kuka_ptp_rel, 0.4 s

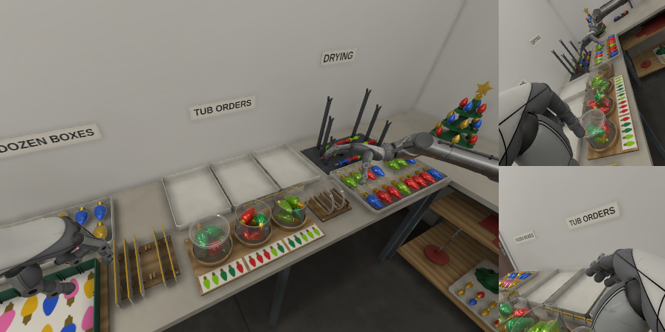R joints 43 76 -37 104 130 -34 13, 648 -250 186, -11 84 -53, 95 24 19, 104, tips 7 -23 126, 24 125 127, 7 126 127, -11 127 123. L joints 75 104 -58 92 147 -78 -57, 521 479 314, 6 -16 -98, -36 92 -17, 28, tips 14 -21 134, 17 -81 136, 7 -47 80, -11 -44 71. Torso joints 594. Base. Camera 240 332 685, 70 -36 -62, -45 -89 2

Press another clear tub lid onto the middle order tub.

R: PTP_REL {A1 -13.04, A2 -2.18, A3 8.19, A4 -4.13, A5 9.05, A6 2.54, A7 1.38}
L: PTP_REL {A1 0.04, A2 -0.01, A3 0.03, A4 -0.06, A5 0.00, A6 -0.07, A7 0.03}
